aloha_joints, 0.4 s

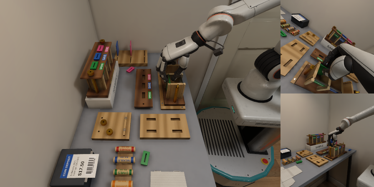R joints -10 -16 130 -18 29 8, 538 84 132, 7 0 -100, 100 5 7, 14, tips 21 49 176, 34 84 178, 9 84 178, -14 59 82, -30 55 77. Torso joints 377. Base. Camera 609 644 620, 9 -67 -73, -99 -10 -3
[-0.166, -0.272, 2.273, -0.315, 0.498, 0.132, 0.10, 0.021, 0.049, 0.176, 0.034, 0.084, 0.178, 0.009, 0.084, 0.178, -0.014, 0.059, 0.082, -0.030, 0.055, 0.077, 0.377, 0.000, 0.000, 0.000]

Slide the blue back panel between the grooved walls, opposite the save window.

[-0.077, -0.188, 2.097, -0.304, 0.611, -0.067, 0.17, 0.021, 0.045, 0.176, 0.034, 0.088, 0.178, 0.009, 0.089, 0.178, -0.014, 0.057, 0.091, -0.030, 0.055, 0.083, 0.377, 0.000, 0.000, 0.000]
